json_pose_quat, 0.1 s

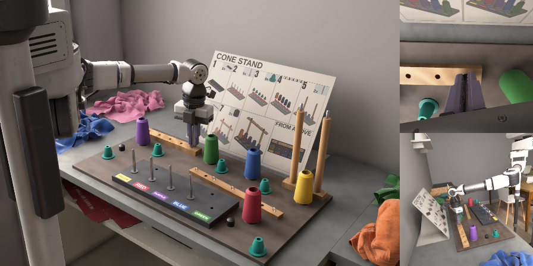R 832 159 51, 0 0 -100, 25 -97 0, 7. Base. Camera -161 -653 687, 71 56 -43, 63 -78 1
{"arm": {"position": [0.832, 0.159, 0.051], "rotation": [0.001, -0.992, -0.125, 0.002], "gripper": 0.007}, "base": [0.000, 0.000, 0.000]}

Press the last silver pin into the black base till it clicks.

{"arm": {"position": [0.828, 0.156, 0.079], "gripper": 0.000}}
